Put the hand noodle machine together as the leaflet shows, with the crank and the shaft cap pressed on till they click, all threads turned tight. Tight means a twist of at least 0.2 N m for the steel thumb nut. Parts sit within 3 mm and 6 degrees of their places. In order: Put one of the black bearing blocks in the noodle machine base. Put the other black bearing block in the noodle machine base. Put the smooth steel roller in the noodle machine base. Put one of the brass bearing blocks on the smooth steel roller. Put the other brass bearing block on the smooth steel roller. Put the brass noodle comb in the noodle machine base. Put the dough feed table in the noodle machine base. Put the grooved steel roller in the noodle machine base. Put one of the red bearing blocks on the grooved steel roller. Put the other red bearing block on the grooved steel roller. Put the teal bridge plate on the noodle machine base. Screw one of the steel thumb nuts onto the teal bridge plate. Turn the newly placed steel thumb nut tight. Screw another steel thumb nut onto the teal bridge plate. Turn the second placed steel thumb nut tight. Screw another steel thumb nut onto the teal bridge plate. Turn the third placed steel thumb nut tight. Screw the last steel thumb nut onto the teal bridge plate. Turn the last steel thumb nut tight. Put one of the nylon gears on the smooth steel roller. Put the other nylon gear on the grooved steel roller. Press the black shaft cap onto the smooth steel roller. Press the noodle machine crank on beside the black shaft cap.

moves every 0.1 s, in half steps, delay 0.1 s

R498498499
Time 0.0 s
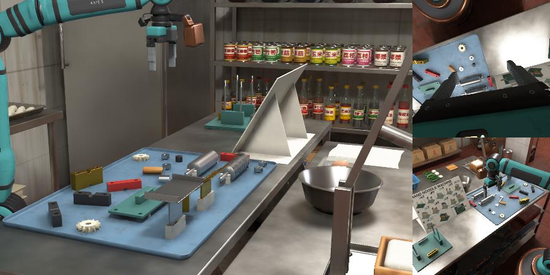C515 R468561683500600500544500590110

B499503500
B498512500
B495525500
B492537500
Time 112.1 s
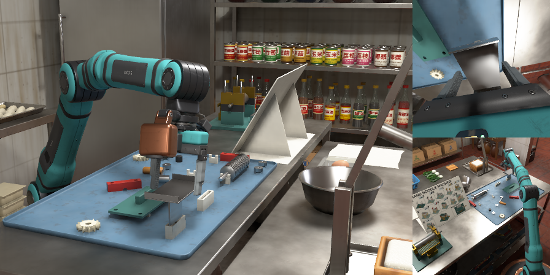C515 R488607523491597478593500463086

R499496502500500500460
R499496502500500500490
R499496502500500500490
R499496502500500500490
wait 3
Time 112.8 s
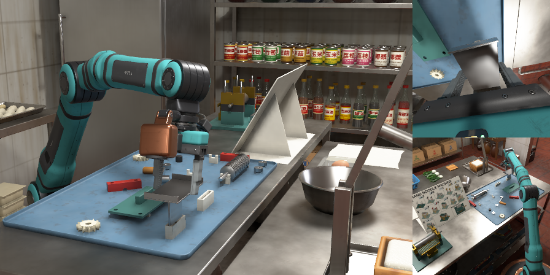C515 R488607523491597478593500463075

hold
R498478504
R498458504
R498440504498500499500
R500430504
R500426504
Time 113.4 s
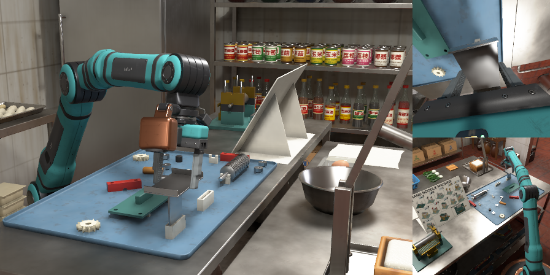C515 R488602523491597478593500463075

R501420507500498500500
R504410522502492501500
R511404548503484504500
R518422591506472505500
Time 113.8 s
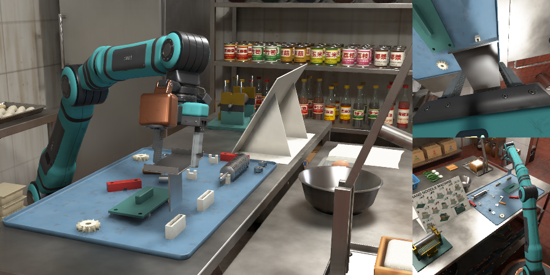C515 R488590524491597478593500464075

R529448627510460507500
R534472653512450508500
R538484662512446506500
R538490666512444506500
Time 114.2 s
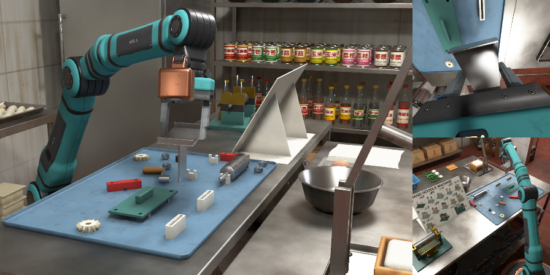C515 R493580541492598480598505483075

R538492666513444505500
R537494668513444505500
R537494668513444505500
R537494668512444504500
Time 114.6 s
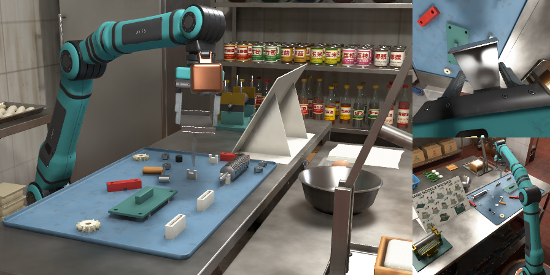C515 R499580567493599485598509515075

R538494666512444504500
R538494666512444504500
R540494667512444502500
R539494669512444502500
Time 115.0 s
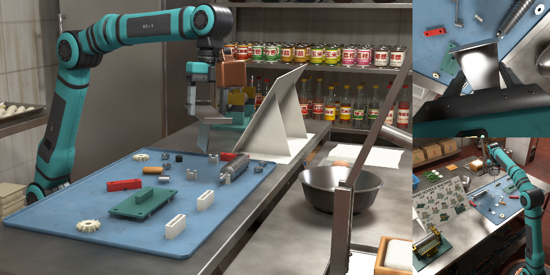C515 R505579594495599489588510546075

R537494668512444499500
R538494666512444499500
R538492666512444499500
R540494667512444499500
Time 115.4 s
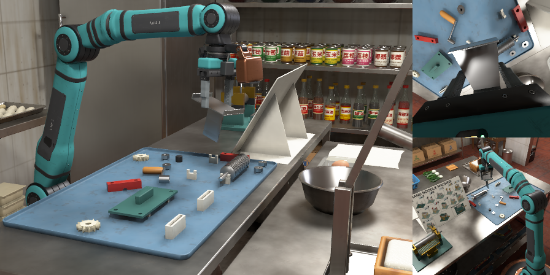C515 R511579621497600494569507572075

R540494667510442498500
R538494666511442497500
R538494666511442497500
R538492666511444497500
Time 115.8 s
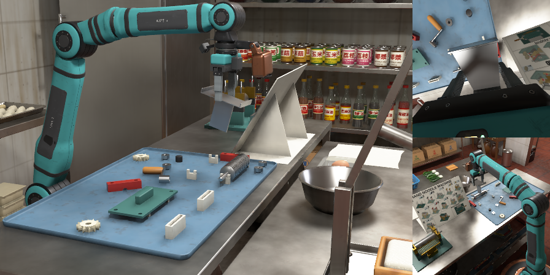C515 R518579648498600498542503590075

R538494666511444497500
R541494665510444494500
R539494664510444494500
R538494666510444494500
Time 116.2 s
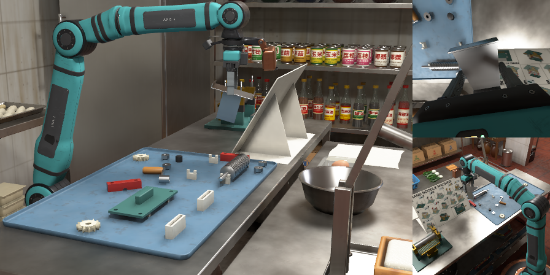C515 R524578674499600503512497599075

R538494666510444494500
R538494666509444491500
R539492664509444491500
R539492664509442491500
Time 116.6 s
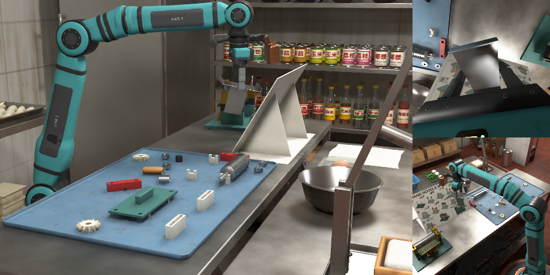C515 R530578701501600507480493598075

R539492664509442491500
R538494666509444491500
R538494666508444488500
R538492666508444488500
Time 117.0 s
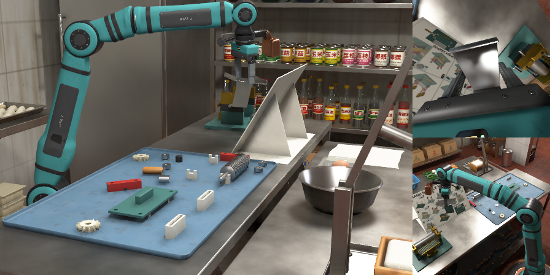C515 R537577728502599512449491586075

R539494664509444487500
R539494664508444488500
R537496663507444486500
R536504661507446486500
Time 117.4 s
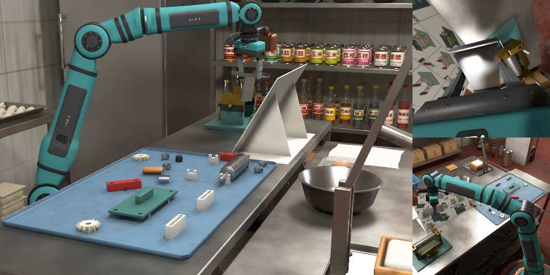C515 R543577754504599517425492565075

R535518651507448486500
R530548624506458489500
R522572592505470491500
R512582556503482495500
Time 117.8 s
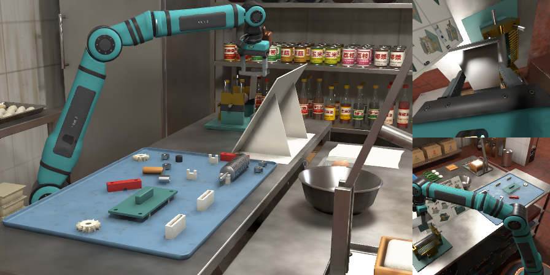C515 R549580779506598521409497540075

R504572527
R502546510
hold
hold
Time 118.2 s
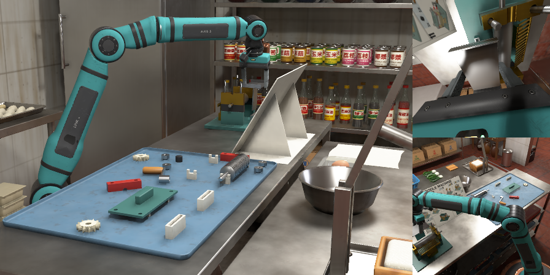C515 R550592786506597522406498533075

hold
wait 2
R496496498
R495496497
R494496495
